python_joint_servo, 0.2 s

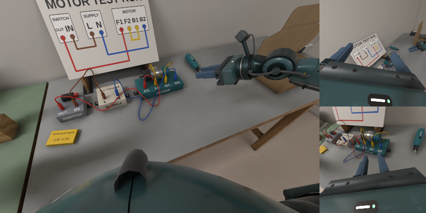R joints 83 80 -89 122 -93 25 -1, 491 -220 160, 64 59 -50, 68 -73 1, 27. L joints 53 53 21 139 -97 88 2, 354 256 460, 87 -49 -7, -47 -77 -43, 110. Torso joints 370. Base. Head -9 49. Camera 107 -12 445, 65 -10 -75, -15 -99 0
right.servo_j([1.446, 1.392, -1.548, 2.131, -1.628, 0.445, -0.025])
right.gripper.move(0.027)
left.servo_j([0.931, 0.919, 0.373, 2.418, -1.688, 1.541, 0.043])
left.gripper.move(0.110)
torso.move(0.370)
base.move(0.000, 0.000, 0.000)
head.move(-0.149, 0.850)

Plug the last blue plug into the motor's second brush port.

finish()
